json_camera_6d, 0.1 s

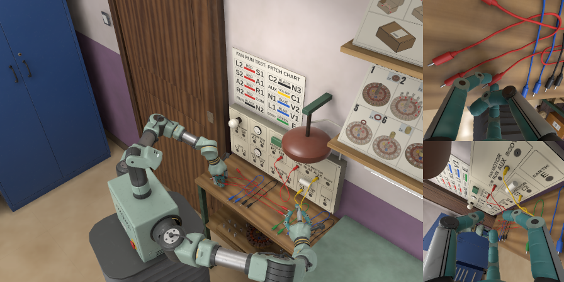R 355 293 1732, 4 -63 77, 8 77 63, 39, tips 0 -28 146, 24 14 146, -24 14 147. L 64 216 2151, 32 76 56, 93 -14 -35, 19, tips 0 -28 101, 11 -5 146, -12 -5 146. Base. Camera 1551, -7 -77 -63
{"right": {"position": [0.355, 0.293, 1.732], "rotation": [0.996, -0.034, -0.078, 0.075, 0.774, 0.629], "gripper": 0.039, "thumb": [0.000, -0.028, 0.146], "index": [0.024, 0.014, 0.146], "middle": [-0.024, 0.014, 0.147]}, "left": {"position": [0.064, 0.216, 2.151], "rotation": [0.186, -0.631, 0.753, 0.928, -0.140, -0.346], "gripper": 0.019, "thumb": [0.000, -0.028, 0.101], "index": [0.011, -0.005, 0.146], "middle": [-0.012, -0.005, 0.146]}, "base": [0.000, 0.000, 0.000]}

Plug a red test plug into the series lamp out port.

{"right": {"position": [0.355, 0.293, 1.731], "rotation": [0.996, -0.033, -0.077, 0.074, 0.774, 0.629], "gripper": 0.040, "thumb": [0.000, -0.028, 0.146], "index": [0.024, 0.014, 0.146], "middle": [-0.024, 0.013, 0.146]}, "left": {"position": [0.085, 0.230, 2.118], "rotation": [-0.120, -0.621, 0.775, 0.938, -0.326, -0.115], "gripper": 0.004, "thumb": [0.000, -0.028, 0.101], "index": [0.005, -0.005, 0.143], "middle": [-0.005, -0.005, 0.143]}, "base": [0.000, 0.000, 0.000]}
